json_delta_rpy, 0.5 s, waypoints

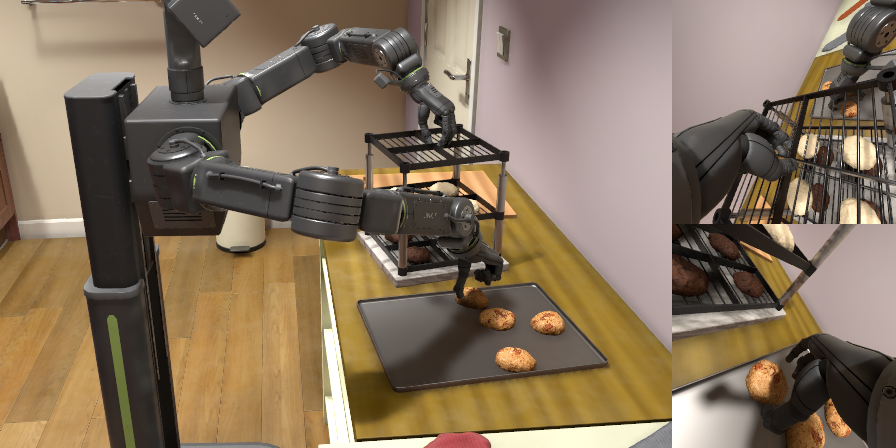R 581 -144 894, 0 0 -100, 78 63 0, 43, tips 13 1 100, 13 77 100, 6 37 62, -9 34 55, -18 33 50. L 528 73 1111, 1 -1 -100, -87 49 -1, 10, tips 12 -29 104, 20 -52 105, 6 -51 105, -9 -36 47, -17 -33 46. Camera 319 -1362 1551, 0 92 -39, 100 -1 -1

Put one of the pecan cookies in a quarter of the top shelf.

{"right": {"position": {"x": -0.8, "y": -1.2, "z": -21.1}, "rotation": {"roll": -0.1, "pitch": 0.0, "yaw": 0.0}, "grip": 0.52, "thumb": {"thumb_x": -0.1, "thumb_y": 1.6, "thumb_z": 0.7}, "index": {"index_x": 0.1, "index_y": -0.9, "index_z": 0.7}, "middle": {"middle_x": 0.0, "middle_y": 0.0, "middle_z": 0.1}, "ring": {"ring_x": -0.1, "ring_y": -0.1, "ring_z": -0.4}, "little": {"little_x": 0.5, "little_y": -0.6, "little_z": -0.8}}, "left": {"position": {"x": -0.9, "y": -0.8, "z": -27.6}, "rotation": {"roll": 0.5, "pitch": 0.5, "yaw": 0.4}, "grip": 0.00, "thumb": {"thumb_x": 1.1, "thumb_y": -13.1, "thumb_z": -4.7}, "index": {"index_x": -0.6, "index_y": 5.3, "index_z": -1.6}, "middle": {"middle_x": -0.7, "middle_y": 6.2, "middle_z": -2.9}, "ring": {"ring_x": -0.3, "ring_y": 0.8, "ring_z": -0.5}, "little": {"little_x": 0.5, "little_y": 0.0, "little_z": 0.3}}}
